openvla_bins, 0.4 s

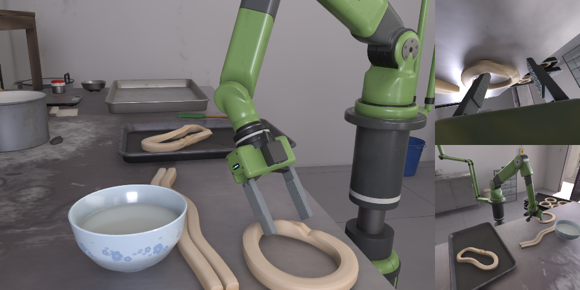R 116 126 660, 37 91 -20, 79 -20 58, 74. Camera 1131, 1 -96 -29

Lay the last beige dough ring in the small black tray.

101 124 157 163 120 157 131
